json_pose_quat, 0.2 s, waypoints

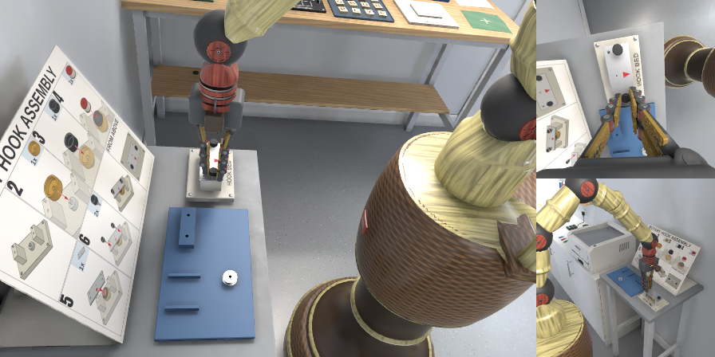R 566 55 77, 0 -1 -100, -100 -7 0, 16. Camera 478 633 658, -3 -70 -71, -99 -10 13
{"arm": {"position": [0.566, 0.055, 0.077], "rotation": [0.002, 0.731, -0.682, 0.002], "gripper": 0.016}}

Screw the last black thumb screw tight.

{"arm": {"position": [0.566, 0.055, 0.078], "rotation": [-0.001, 0.537, -0.843, 0.001], "gripper": 0.012}}
